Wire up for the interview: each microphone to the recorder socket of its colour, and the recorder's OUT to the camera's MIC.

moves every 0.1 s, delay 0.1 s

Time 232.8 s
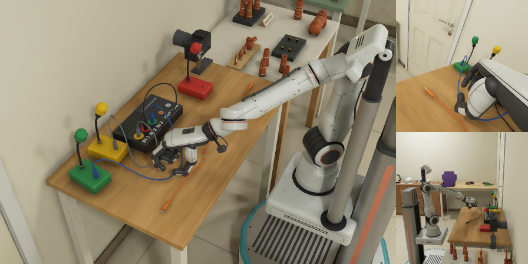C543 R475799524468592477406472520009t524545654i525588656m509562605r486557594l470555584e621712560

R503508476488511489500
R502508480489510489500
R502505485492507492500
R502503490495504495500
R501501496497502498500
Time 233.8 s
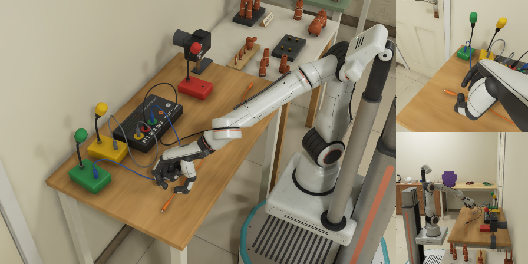C543 R477803510480590461411500545009t524545654i525588656m509562605r486557594l470555584e612711558

hold
R500499501
hold
R500499502
hold
R500499501
hold
R500499499
R498501493
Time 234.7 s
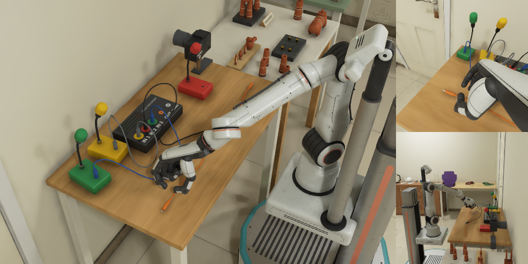C543 R477803510480590461411500545009t524545654i525588656m509562605r486557594l470555584e612711558

R495505487
R493511484500501500500
R493516485
R496517489
R499515495
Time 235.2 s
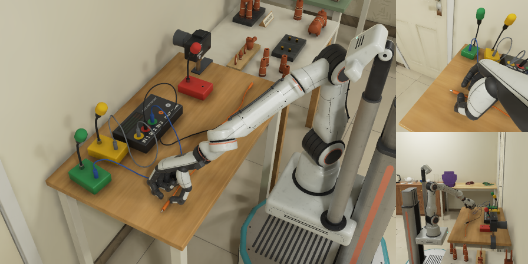C543 R473809503480590462411500546009t524545654i525588656m509562605r486557594l470555584e605711555

R500512499499501500500
R500509500
hold
R501502501
Rt500500501i499500501
hold
Rt500503501i500498501
Rt500504501i500496501
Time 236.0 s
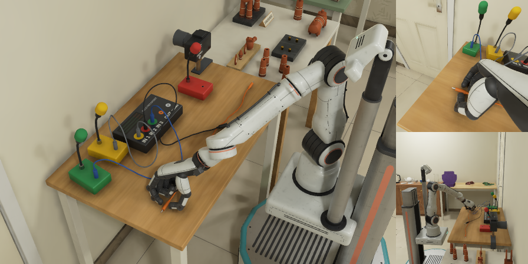C543 R473813502480590461411500546008t524546654i525588656m509561605r486557594l470555584e602712553

Ri501495500
R501503501500500500500t499503500i500495500
Rt499503500i500495500
Ri500496500
Rt499503500i500496500
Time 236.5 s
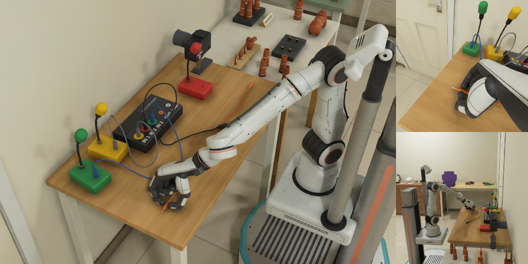C543 R473813502480590461411500546000t525550654i526582656m509561605r486557594l470555584e602712553

Rt499503500i500496500
Rt499503500i500500501
Rt500502499i501497498m500500499r500500499l500500499
Rt500507497i501493496m500500496r500500496l500500496
Rt501511495i502489494m500499495l501500496
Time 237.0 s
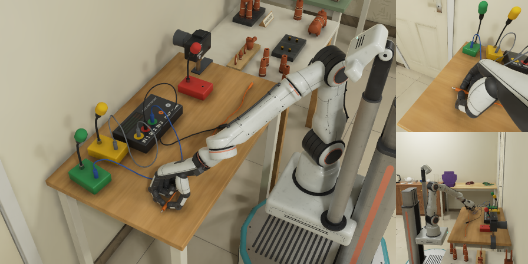C543 R473813502480590461411500546000t525552654i526579656m509561605r486557594l470556584e602712553

R501501501t500508497i501492496m500500495r500500496l501501496
R501498501t500509496i501491496m500500495r500500496l501501496
R501494501t501510496i502491496m500500495r500500496
R501489501t501510496m500500496r500501496l500501497
R501486501t500506498i501494498m500500496r499501496l500501497
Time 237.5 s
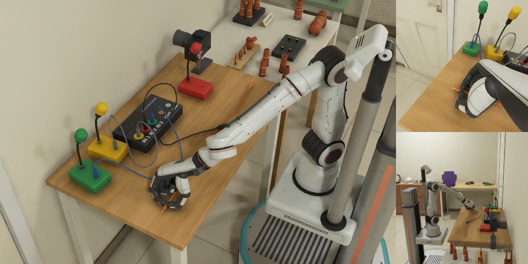C543 R473813502480590461411500546000t525553654i526577656m509561597r486557587l470557578e602712553

R500485501t500505498i500496498m500500496r499501496l500501497
R500485501m500501496r499501497l500501497
R501487501r500502497
R501490500m500502498l500501498
R500494500i501494498r500502498
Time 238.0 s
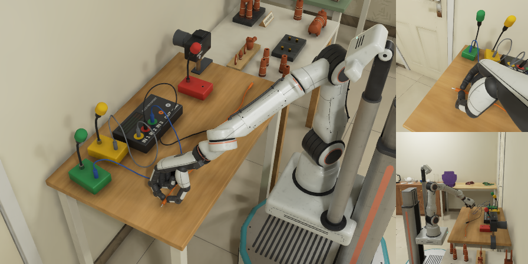C543 R473805502480590461411500546000t525553654i526578656m509562591r486558581l469558573e605711555

hold
hold
hold
R501496501497503499500
R501492500494506498500
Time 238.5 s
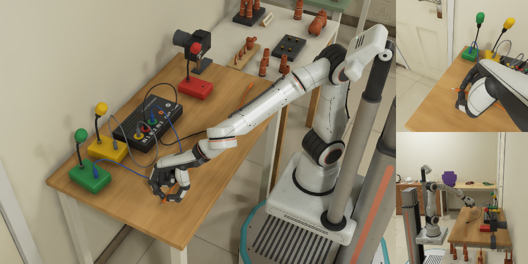C543 R473804502480590461411500546000t525553655i526577657m509564589r486560579l469559572e606711555

R501488499490510496500
R501485497487514494500t501507497i501494497r499501500
R501482496484516492500t501508496i501493496
R501481495483516492500t502510496i502492496
R501480495483516492500t502511495i502491495
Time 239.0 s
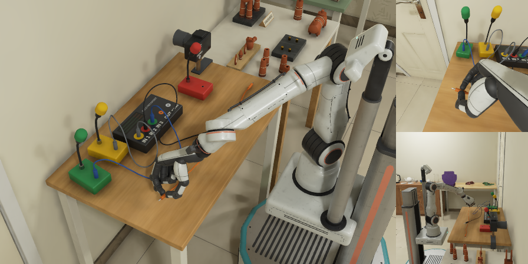C543 R473797500478582447424519562000t525553655i526577657m509564589r485561579l469559572e607711555

R501480495483516491500t502512494i502490494
R501480494483516491500t502513493i502488493
R500480494483516491500
R500480494483515491500
R501481495483515491500
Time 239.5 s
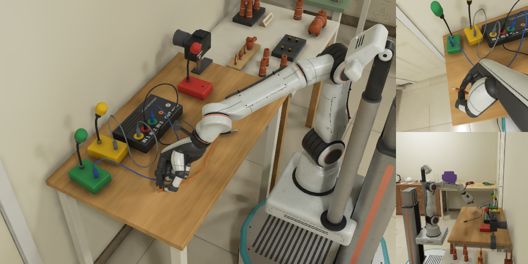C543 R473786495469566431451552571000t525553655i526577657m509564589r485561580l469559572e607711556

R501480497482516491500
R500481499482515491500
R500482501483515491500
R500482502483515491500
R500482506483515491500
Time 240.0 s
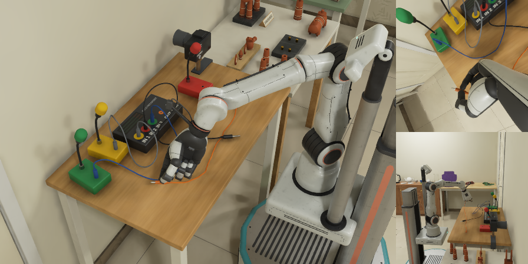C543 R472775493456547423483579558000t525553655i526577657m509564589r485561580l469559572e608711556

R500483509483515491500
R500485514483515491500
R500487519483516490500
R500489525483516490500
R500491529484516491500
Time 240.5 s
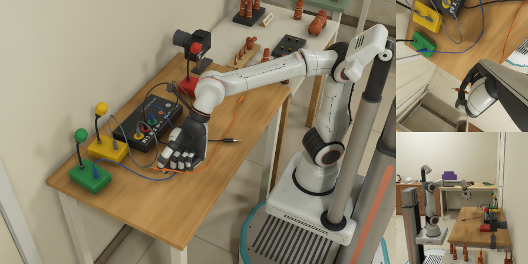C543 R471765499439531427512595530000t525553655i526577657m509564589r485561580l469559572e610711557

R500494535484516491500
R500495541484516491500
R500497546484516490500
R501499548484517491500
R501500551485517491500
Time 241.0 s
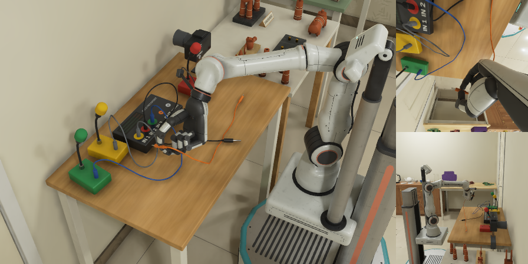C543 R470762521423522440533594492000t525553655i526577657m509564589r485561580l469559572e614711557

R502501554485517491500
R501502556484517491500
R501504555484517492500
R500506555484518492500
R500507555484518491500
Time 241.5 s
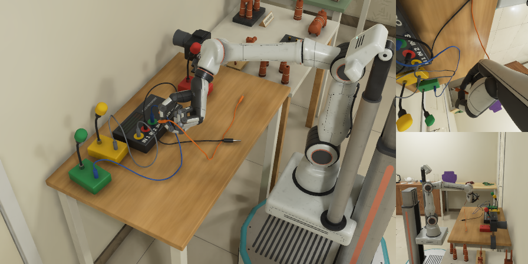C543 R470763551410521461539579452000t525553655i526577657m509564589r485561580l469559572e614711556

R500508554484517492500
R500510553484517492500
R499513549484517492500
R498515546484517492500
R497517542484517492500
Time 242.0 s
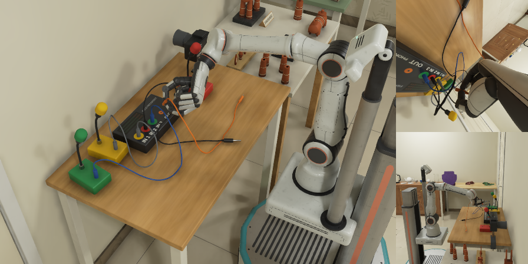C543 R470768581405527484529552419000t525553655i526577657m509564589r485561580l469559572e606711560

R496519538483517492500
R495521532483517492500
R494523526483516492500
R493523518484515493500
R493521512486513493500
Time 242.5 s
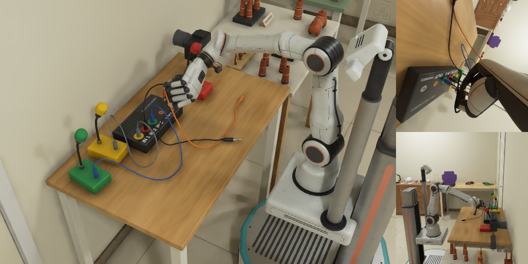C543 R468780602408540502506518402000t525553655i526577657m509564589r485561580l469559572e597713569

R495516506489510495500
R497510502493507497500
hold
hold
Rt501509496i502491496m500501499r500501499
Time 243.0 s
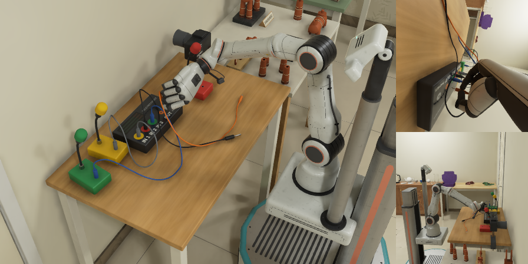C543 R465788606413549508491499400000t525553655i526577657m509564589r485561580l469559572e594714572

Rt500506497i501494497
hold
hold
hold
hold
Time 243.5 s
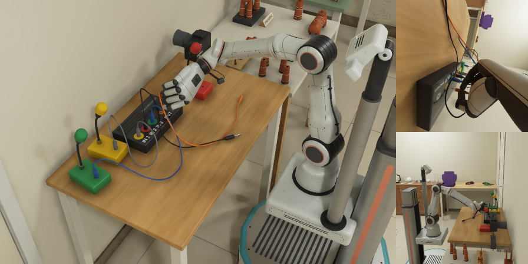C543 R466788606413549508491500400000t524553655i526577657m509564589r486561579l469559572e594714572

R501499499
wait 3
R500505499498500502500
R500510499497500504500
R500510500498500504500t501507497
R500505500499500504500
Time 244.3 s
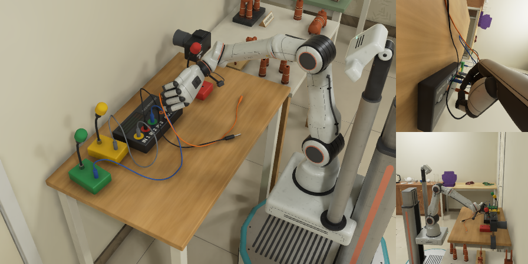C543 R465790606412546507491498400000t524553655i526577657m509564589r486561579l469559572e593714573

R499503500499500502500
R498503499
R498502498
R499501498
R499501499
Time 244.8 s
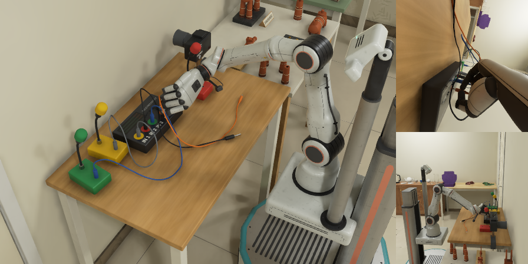C543 R464793605410544506491496400000t524553655i526577657m509564589r486561579l469559572e591715574

R499502500
R501502500
R502503500
hold
hold
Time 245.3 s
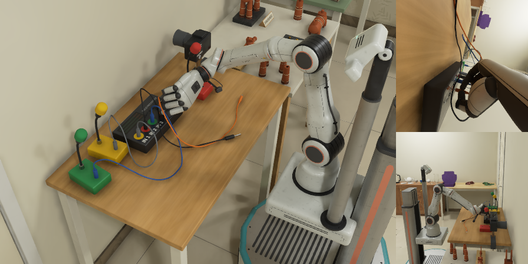C543 R464794605410543506491496400000t524553655i526577657m509564589r486561579l469559572e591715575

Rt502509496i501492496
Rt502510495i502491495
Rt502511495i502490495
Rt502512494i502489494
Rt503514493i502488493
hold
Rt503516492i503485492m500499501r500500501l500500501
R501502500t505524487i505478486
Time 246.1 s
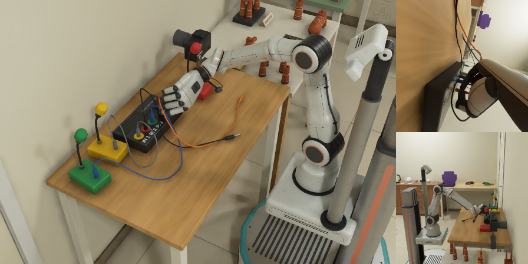C543 R464794605410544506491496400000t524553655i526577657m509564588r486561579l469559572e591715575

R501504500t505526485i505476484
R501505500t505527484r500500499l501500500
R501505500t504521489i504481488r500500499
R501503500t501507497i501493497l501500500
R501501500t500499500i499500500r500500501l499500500
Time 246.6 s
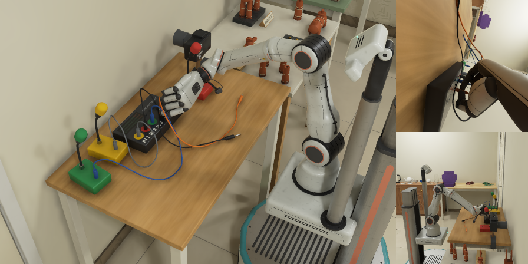C543 R464795605410543506491496400000t524553655i526577657m509563589r486561580l469559572e590715575

Rt500498500i499501500
R500499500t501498500i500502500
R498492500t501497500i500503500l501500500
R496485501t500494500i499508500m500499502r500499502l501500502
R496482501t500494500i499510499m500499508r500498506l502498505
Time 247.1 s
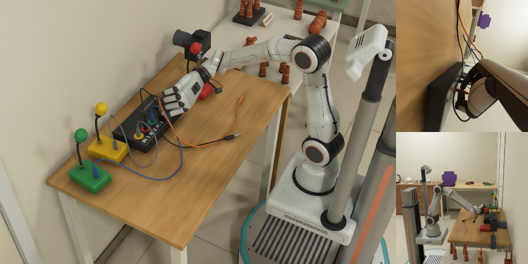C543 R463795605410544506491496400000t524550655i526579657m509563589r486561581l468559572e590715575

R496484500t500497499i499505499m500499508r500499506l502497507
R498489500t500501500m499500509r500500505l501499505
Rm499500508r500501504l500501504
Rt500501500m500499505r500500503l500500502
Rt500504500i500497500m500500504r500497505l501498505
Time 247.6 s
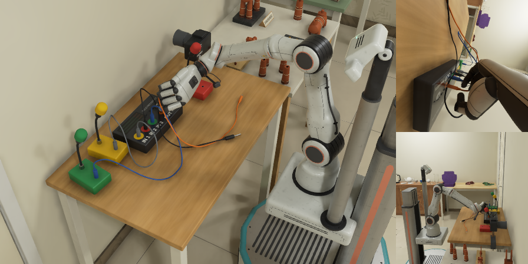C543 R462789606410544506491496400007t524546655i525587656m509562601r486560588l469557580e591715574

Rt500505500i501495500
Ri501495500
Rt500503500i501495500
Rt500503500i500495500
Ri500495500
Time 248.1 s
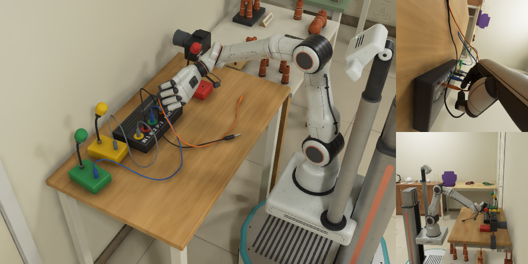C543 R462789606410544506491496400000t524552655i526582657m509562605r486557593l470555585e591715574

Rt500504500i500495500
Rt500504500i501495500
Rt500504499i501494499
Rt500505499i500497499
Rt501505497i501495497l500500499
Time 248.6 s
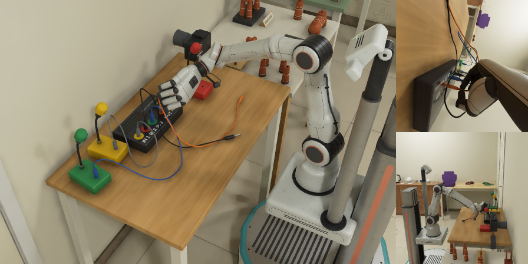C543 R462788606410544506491496400000t524555656i526577658m509562605r486557593l470555585e591715574

Rt501511493i502489493m500500496r500501497l501501497
R501500500t502513493i503486492r500500496l501501496
R502504500m500500495r500500496l501501496
R503508499m500500495r500500496l501501496
R504512499t502515492i501485491m500500496r500500496l501501497
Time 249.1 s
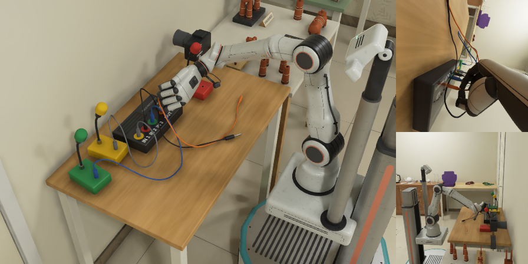C543 R462789606410543506491496400000t525556655i528576657m509562601r486557590l470556581e591715574

R503515499500500500500t502518491i501483490m500500496r500501496l500501497
R503516499t503520489i502480488m500500496r500501496l500501497
R503518499t505522488i504478486m500500496r499501496l500501497
R502516501t508524486i505476484m500500496r499501496l500501497
R502515502t509525486i505475483m500501496l500501497
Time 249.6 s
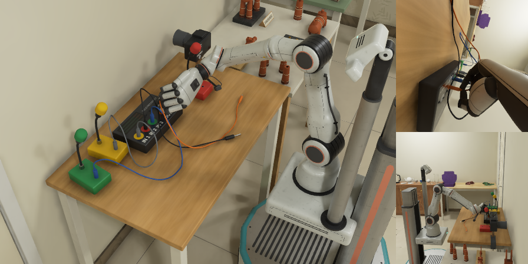C543 R463791606410542506491496401000t519558653i527576657m509562593r486558583l470558575e591715575

Rr500502498
Rt509524486m500502498
R501515498
R501515497r499502499
hold
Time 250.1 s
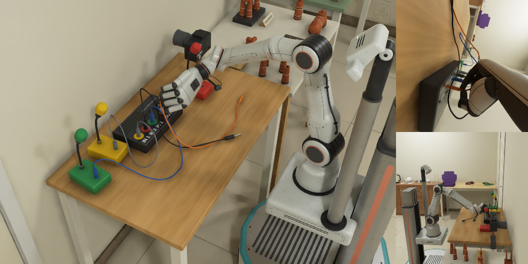C543 R463791606410543506491496401000t519558653i527576657m509564589r486560580l469559573e591715575

R502515499500500500500
hold
hold
hold
R501514500
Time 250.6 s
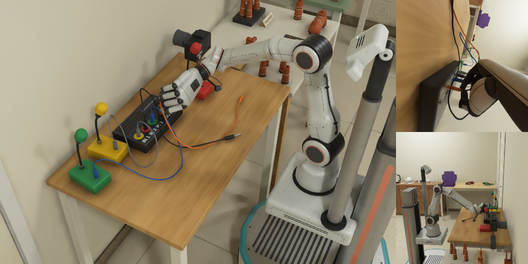C543 R463792605410543506491495401000t517558653i527576656m509564589r485561580l469559572e591715574

hold
hold
R500505500
R500497501
R500496501
R500496501t510523487i505477484
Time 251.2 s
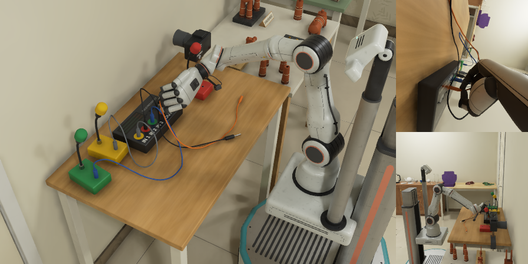C543 R463791605410544506491495401000t519559653i527574656m509564589r485561580l469559572e591715574

Rt508515492i503485490m500500503r500499502l501499502
Rt506499499i500501498m500497509r500497509l501499505
Rt504489502i498512501m500498514r500498507l502496508
Rt504487502i498514501r500498510l501498509
Rt503489502i498512502m500500507r500499507l500499506
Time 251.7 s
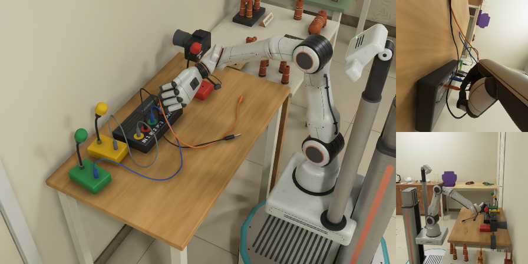C543 R462790606410543506491496401000t523553654i526581656m509561601r486558588l470556579e591715574

Rt502496501i500504501m500500503r500499504l500500503
Rt501500500i500499500r500500502l500500501
R502499500t500499500i500500499
R507498499i499502500
R513497499
R519495499i500501500
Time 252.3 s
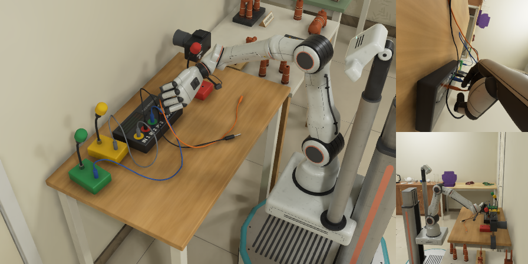C543 R463790606410543506491496401009t525545655i525588656m509562605r486557594l469556584e592715574

R522495498
R519495498
R514497499
R507499500
hold
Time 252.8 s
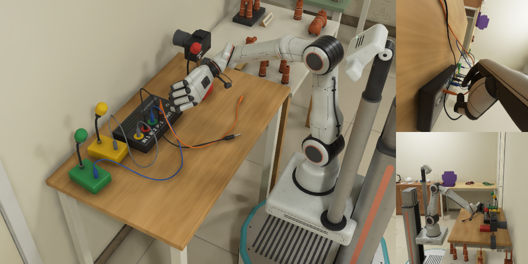C543 R473788605410543507491496401010t525544655i525589656m509562605r486557594l469556584e599713569

R500499500
hold
hold
hold
R511497499t500499500i500501500
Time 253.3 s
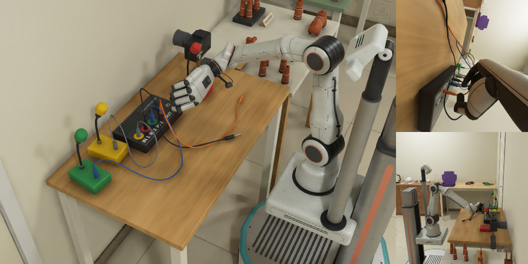C543 R473788605410543506491496401010t525544655i525589656m509562605r486557594l469556584e599713569

R522494498501500500500
R528490496505500501500
R524487494511499501500
R509484490519498502500
R493482486525498503500
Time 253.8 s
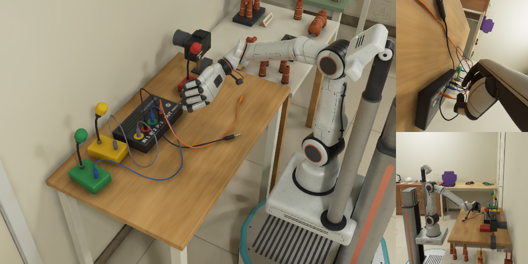C543 R484783603409540511492508401011t525544655i525590657m509562605r486557594l469556584e607711561

R484480483527497504500
R481478481528497505500
R479478479528497506500
R478477477528497506500
R478478475528497507500
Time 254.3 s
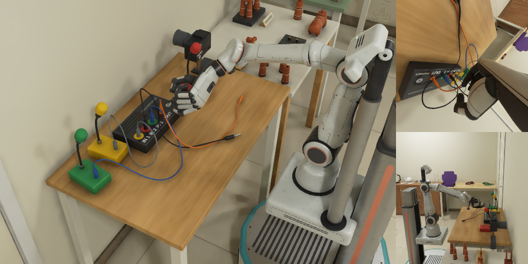C543 R473771593406523523493556418011t525544655i525590657m509562605r486557594l469556584e620712552

R479480474527496508500
R481483473527496509500
R482486473527496509500
R485488473526496510500
R487490472526496511500
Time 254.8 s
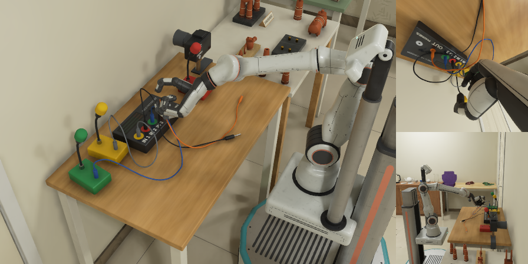C543 R461760579403496523486589456011t525544655i525590657m509562605r486557594l469556584e627712554

R490492472526496512500
R492492473525495513500
R495493474525494513500
R498494474524494513500
R501495475524493514500
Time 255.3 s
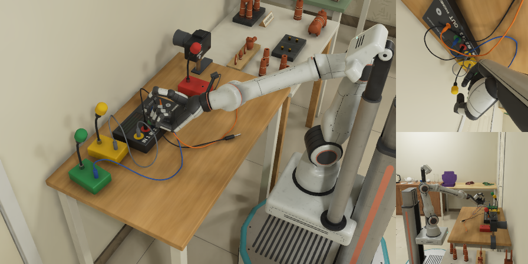C543 R456754564406467505467594500011t525544655i525590657m509562605r486557594l469556584e626712557

R503497477524492515500
R505499479524492515500
R508500482524492515500
R510501484523491515500
R512502485523491515500
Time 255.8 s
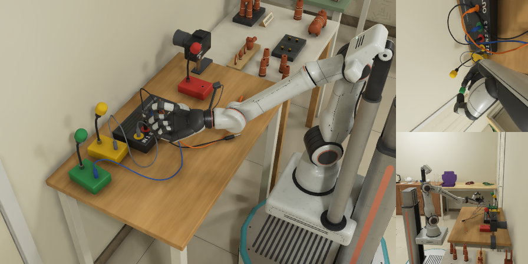C543 R459752551420448472441574533011t525544655i525590657m509562605r486557594l469556584e621711558

R514503485523490515500
R515504486522489515500
R516505488521488515500
R516504489520487515500
R517504491520486516500
